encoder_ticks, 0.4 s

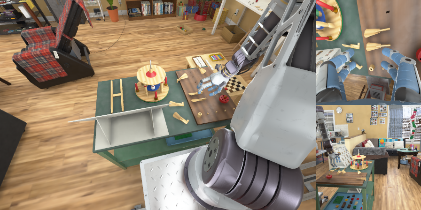R joints 38 42 119 44 32 21, 647 -209 141, 17 34 -92, -14 -92 -36, 65, tips 18 -41 147, 18 41 147, -18 41 147, -18 -40 147. Torso joints 504. Base. Camera 230 174 703, 55 -13 -82, -22 -98 0
2483,2522,3398,2548,2417,2293,65,18,-41,147,18,41,147,-18,41,147,-18,-40,147,504,0,0,2048

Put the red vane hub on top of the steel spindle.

2516,2541,3334,2338,2402,2032,66,18,-41,147,18,41,147,-18,41,147,-18,-41,147,504,0,0,2048
